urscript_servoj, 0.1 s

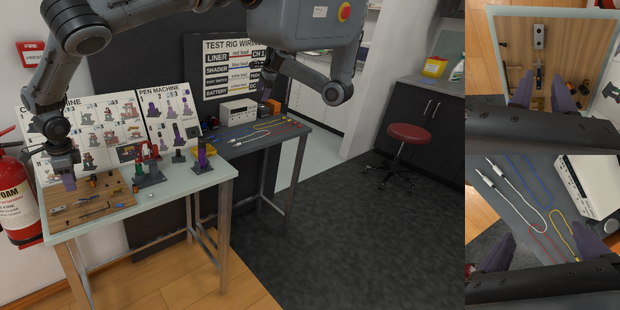R joints -10 5 -11 120 31 -99 95, 390 -217 1098, 19 8 -98, 91 -40 14, 94. L joints -23 76 -17 72 -44 0 -27, 242 670 983, 7 1 -100, 99 -15 7, 32. Torso joints 711. Base. Camera -601 650 1523, 70 -50 -51, -56 -83 5
servoj([-0.1776, 0.0806, -0.1934, 2.0951, 0.5414, -1.7271, 1.6575]) # right
rq_move(0) # right
servoj([-0.3977, 1.3312, -0.3024, 1.2600, -0.7637, 0.0037, -0.4745]) # left
rq_move(169) # left
set_torso([0.711])
set_base([0.000, 0.000, 0.0000])

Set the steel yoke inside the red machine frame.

servoj([-0.1772, 0.0809, -0.1944, 2.0949, 0.5416, -1.7270, 1.6581]) # right
servoj([-0.1371, 1.1471, -0.2962, 0.9527, -0.9675, -0.1001, -0.6220]) # left
set_base([0.000, 0.000, 0.0001])
